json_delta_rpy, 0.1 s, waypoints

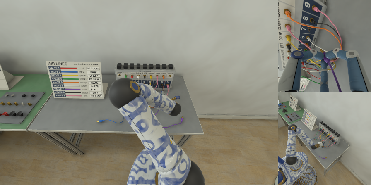R 534 3 951, 76 10 -64, -65 15 -75, 9, tips 0 -11 130, 12 5 131, -13 6 131. Base. Head 0 48. Camera 19 151 1593, 67 0 -74, 0 -100 0

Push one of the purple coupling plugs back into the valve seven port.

{"arm": {"position": {"x": 3.2, "y": -0.1, "z": -1.0}, "rotation": {"roll": 0.1, "pitch": 0.1, "yaw": -0.3}, "grip": 0.00, "thumb": {"thumb_x": 0.0, "thumb_y": 1.0, "thumb_z": 0.1}, "index": {"index_x": -14.5, "index_y": -3.1, "index_z": -10.0}, "middle": {"middle_x": 15.0, "middle_y": -3.0, "middle_z": -10.0}}, "base": {"forward": 0.2, "left": 0.0, "turn_left": 0.0}, "head": {"pan": -0.5, "tilt": 0.0}}
